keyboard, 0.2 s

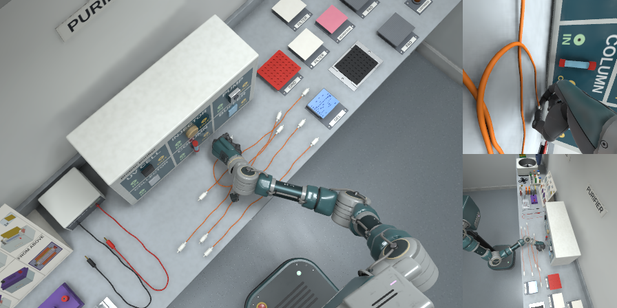R 6 1476 471, 28 64 72, -94 1 35, 2, tips 18 34 107, 18 58 109, 6 45 63, -10 43 56, -22 41 51. Base. Camera 1483, 1 96 28, 100 -1 0

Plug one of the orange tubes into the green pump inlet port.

> d1 r28 s1 q3 l3 x2
